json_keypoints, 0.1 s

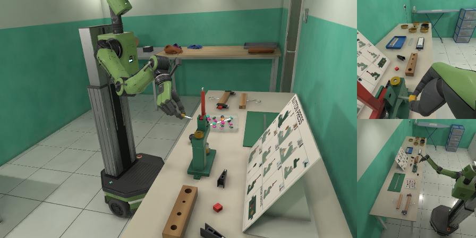R 691 -491 200, 54 16 -83, 3 -99 -17, 4, tips 15 33 124, 16 58 125, 7 45 63, -10 43 56. Base. Camera 1089 -1273 574, -42 81 -41, 90 44 -6
{"arm": {"points": [626.2, -510.0, 299.6, 690.5, -479.6, 202.3, 691.2, -502.9, 198.3], "thumb": [15.5, 32.6, 124.0], "index": [15.9, 57.8, 125.4], "middle": [6.6, 44.8, 63.0], "ring": [-10.1, 42.9, 55.5]}, "base": [0.0, 0.0, 0.000]}

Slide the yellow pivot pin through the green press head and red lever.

{"arm": {"points": [637.5, -510.9, 299.0, 701.7, -479.3, 202.2, 702.1, -498.9, 198.1], "thumb": [17.1, 45.3, 120.1], "index": [17.9, 46.5, 121.2], "middle": [6.5, 44.3, 63.2], "ring": [-10.0, 42.5, 55.8]}}
